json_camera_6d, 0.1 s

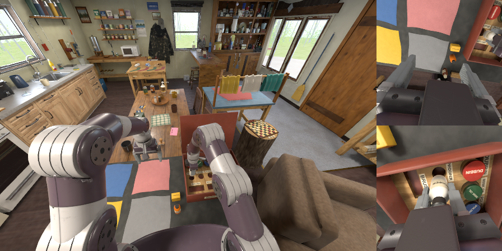R 29 304 848, 0 77 64, -12 -63 77, 37. L -194 172 637, 0 77 63, 99 -8 10, 94. Base. Camera 893, 0 -77 -63
{"right": {"position": [0.029, 0.304, 0.848], "rotation": [-0.992, 0.080, -0.094, -0.124, -0.631, 0.766], "gripper": 0.037}, "left": {"position": [-0.194, 0.172, 0.637], "rotation": [-0.128, -0.628, 0.768, 0.992, -0.081, 0.099], "gripper": 0.094}, "base": [0.000, 0.000, 0.000]}

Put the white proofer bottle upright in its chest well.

{"right": {"position": [0.029, 0.308, 0.851], "rotation": [-0.992, 0.080, -0.095, -0.124, -0.631, 0.766], "gripper": 0.033}, "left": {"position": [-0.194, 0.172, 0.637], "rotation": [-0.128, -0.628, 0.768, 0.992, -0.081, 0.099], "gripper": 0.094}, "base": [0.000, 0.000, 0.000]}
